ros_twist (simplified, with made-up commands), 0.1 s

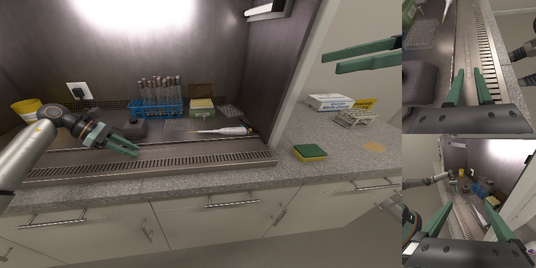R 385 -293 300, 45 84 -31, 89 -46 3, 80. L 505 187 3, 1 -74 -68, -100 -1 0, 24. Camera 126 -9 347, 79 -9 -60, -11 -99 0

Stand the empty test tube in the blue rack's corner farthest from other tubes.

right_twist: {linear: {x: 0.000, y: 0.000, z: 0.000}, angular: {x: 0.00, y: 0.00, z: 0.00}}
right_gripper: {position: 0.080}
left_twist: {linear: {x: 0.000, y: 0.000, z: 0.000}, angular: {x: 0.00, y: 0.00, z: 0.00}}
left_gripper: {position: 0.030}
